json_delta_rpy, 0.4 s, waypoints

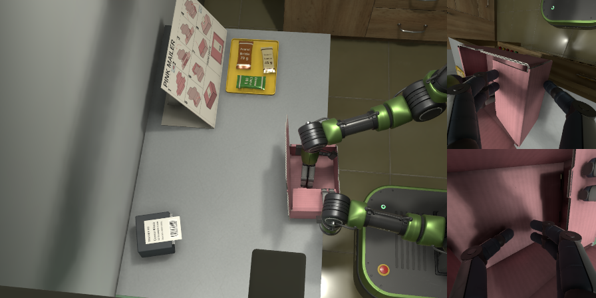R 504 -8 27, 0 47 -88, 2 88 47, 26, tips 0 -21 144, 12 23 147, -12 22 147. L 438 94 56, 5 -62 -78, -5 78 -62, 74, tips 0 46 145, 12 -45 147, -12 -45 147. Base. Camera 595 726 1831, 10 -41 -91, -99 -11 -6

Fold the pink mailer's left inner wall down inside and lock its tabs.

{"right": {"position": {"x": -3.3, "y": -2.8, "z": -12.8}, "rotation": {"roll": 0.1, "pitch": 0.8, "yaw": -0.1}, "grip": 0.49, "thumb": {"thumb_x": 0.0, "thumb_y": -34.8, "thumb_z": 2.3}, "index": {"index_x": 0.0, "index_y": -0.2, "index_z": 0.6}, "middle": {"middle_x": 0.0, "middle_y": 0.7, "middle_z": -0.6}}, "left": {"position": {"x": 1.1, "y": 1.0, "z": -9.4}, "rotation": {"roll": 7.4, "pitch": 0.4, "yaw": 0.1}, "grip": 0.51, "thumb": {"thumb_x": 0.0, "thumb_y": -7.4, "thumb_z": 0.0}, "index": {"index_x": 0.0, "index_y": 5.3, "index_z": -0.1}, "middle": {"middle_x": 0.0, "middle_y": 5.3, "middle_z": -0.1}}, "base": {"forward": -0.1, "left": 0.0, "turn_left": 0.0}}
